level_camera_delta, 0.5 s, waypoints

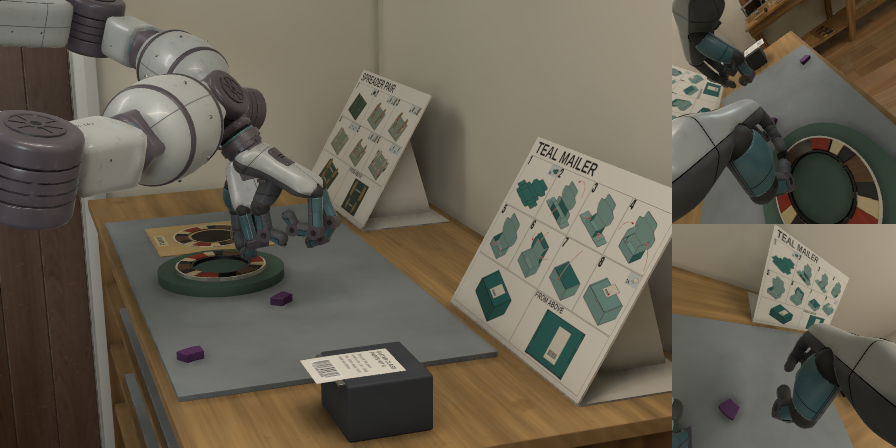R -72 494 1654, 1 100 1, 95 -1 -30, 14, tips 24 34 133, 26 82 136, 9 54 93. L -165 555 1825, -4 99 10, -38 -11 92, 7, tips 24 -37 133, 27 -74 136, 9 -55 81. Base. Camera 1506, -1 27 96, 100 2 0

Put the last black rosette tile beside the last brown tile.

R500500500t500500500i500500500m499501500 L478513476501499501493t500496499i500503498m500500500
